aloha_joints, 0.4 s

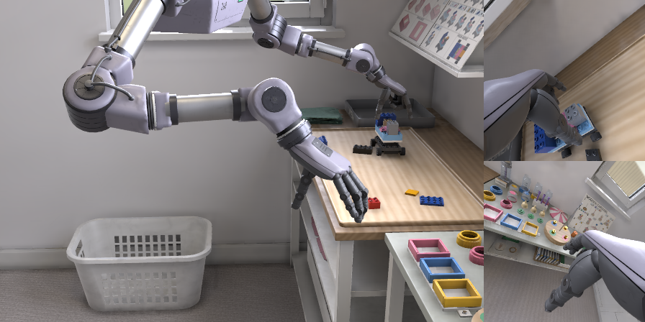R joints -24 51 126 27 -58 32, 397 -406 254, 0 0 -100, 100 0 0, 96, tips 15 -12 123, 26 105 124, 5 106 125, -16 106 122, -40 102 103. L joints -8 50 78 44 -37 12, 423 637 147, 2 0 -100, -95 -30 -2, 63, tips 15 6 124, 25 -100 126, 5 -45 87, -11 -40 66, -27 -38 59. Torso joints 736. Base. Camera 582 -1480 732, -29 90 -34, 95 31 -1
[-0.136, 0.868, 1.355, 0.772, -0.643, 0.216, 0.66, 0.015, 0.006, 0.124, 0.025, -0.100, 0.126, 0.005, -0.045, 0.087, -0.011, -0.040, 0.066, -0.027, -0.038, 0.059, -0.411, 0.885, 2.196, 0.463, -1.019, 0.560, 1.00, 0.015, -0.012, 0.123, 0.026, 0.105, 0.124, 0.005, 0.106, 0.125, -0.016, 0.106, 0.122, -0.040, 0.102, 0.103, 0.736, 0.000, 0.000, 0.000]

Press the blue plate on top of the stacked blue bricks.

[-0.136, 0.868, 1.355, 0.772, -0.643, 0.216, 0.74, 0.015, 0.012, 0.123, 0.026, -0.105, 0.124, 0.005, -0.044, 0.075, -0.011, -0.040, 0.066, -0.027, -0.038, 0.059, -0.411, 0.885, 2.196, 0.464, -1.019, 0.560, 1.00, 0.015, -0.012, 0.123, 0.026, 0.105, 0.124, 0.005, 0.106, 0.125, -0.016, 0.106, 0.122, -0.040, 0.102, 0.103, 0.736, 0.000, 0.000, 0.000]
